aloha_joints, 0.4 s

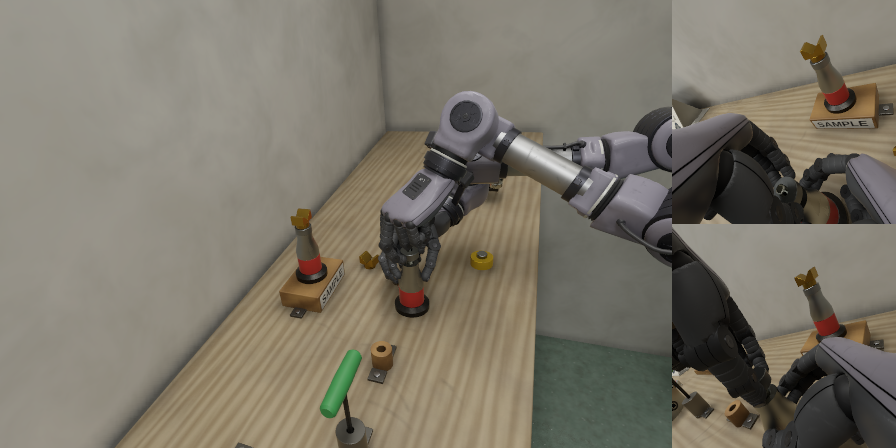R joints 56 -21 32 52 -55 -1, 661 178 67, -31 84 -45, 94 34 0, 31, tips 15 24 124, 22 69 126, 5 72 125, -12 42 56, -28 40 51. L joints 48 -19 64 -46 -93 54, 662 183 118, 0 0 -100, -61 -79 1, 22, tips 14 -27 124, 22 -63 125, 5 -63 125, -12 -43 56, -28 -40 51. Torso joints 521. Base. Camera 415 735 522, 49 -72 -49, -86 -50 -13
[0.835, -0.339, 1.125, -0.800, -1.627, 0.941, 0.22, 0.014, -0.027, 0.124, 0.022, -0.063, 0.125, 0.005, -0.063, 0.125, -0.012, -0.043, 0.056, -0.028, -0.040, 0.051, 0.974, -0.366, 0.566, 0.911, -0.964, -0.017, 0.33, 0.015, 0.024, 0.124, 0.022, 0.069, 0.126, 0.005, 0.072, 0.125, -0.012, 0.042, 0.056, -0.028, 0.040, 0.051, 0.521, 0.000, 0.000, 0.000]

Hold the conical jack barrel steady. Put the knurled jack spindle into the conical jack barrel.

[0.734, -0.219, 1.457, -0.215, -1.553, 0.020, 0.07, 0.018, -0.056, 0.114, 0.021, -0.051, 0.121, 0.005, -0.049, 0.118, -0.012, -0.043, 0.056, -0.028, -0.040, 0.051, 0.968, -0.367, 0.576, 0.907, -0.968, -0.014, 0.17, 0.018, 0.054, 0.114, 0.021, 0.051, 0.120, 0.005, 0.058, 0.121, -0.012, 0.042, 0.055, -0.027, 0.040, 0.051, 0.521, 0.000, 0.000, 0.000]
